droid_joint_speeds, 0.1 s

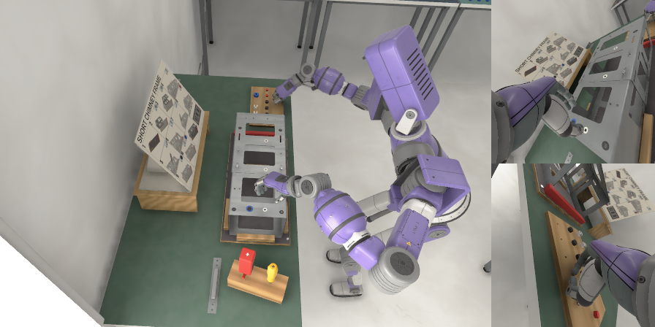R joints 25 48 28 78 82 -67 -84, 462 -540 1, 35 -19 -92, 71 70 12, 0, tips 18 35 106, 19 54 108, 7 43 66, -10 41 58. L joints 127 66 -92 123 73 -52 23, 512 157 220, 21 0 -98, -75 64 -16, 40, tips 15 -19 124, 21 -75 125, 4 -74 126, -13 -75 121. Torso joints 402. Base. Camera 594 815 1211, 1 -62 -78, -100 -4 3

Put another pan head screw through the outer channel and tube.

[-0.03, 0.05, 0.04, 0.13, 0.00, -0.05, 0.15, 0.99, 0.000, 0.000, 0.000, 0.000, 0.000, 0.000, 0.000, 0.011, -0.015, 0.000, 0.000, 0.000, 0.00, 0.00, 0.00, 0.00, 0.00, 0.00, 0.00, 0.58, 0.000, 0.000, 0.000, 0.000, 0.000, 0.000, 0.000, 0.000, 0.000, 0.000, 0.000, 0.000, 0.000, 0.000, 0.000, 0.00]
